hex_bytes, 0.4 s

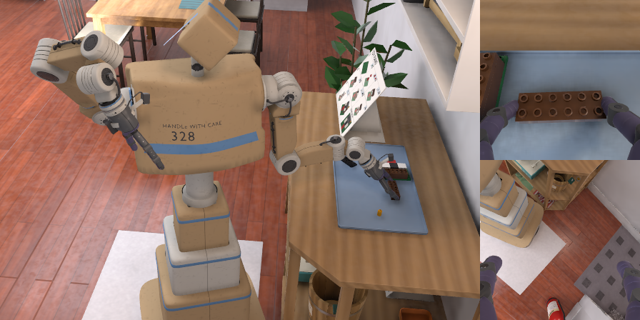R -218 772 1139, 39 92 7, 57 -18 -80, 126, tips 0 -74 146, 0 74 147. L 605 1252 1655, 70 72 -4, -5 0 -100, 88, tips 0 53 146, 0 -52 147. Base. Camera 2058, 1 57 82, 100 -2 0

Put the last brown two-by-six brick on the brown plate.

80080080080080080000080080080080080080094278A6EF9637FF6976A4800800800800800800800800800
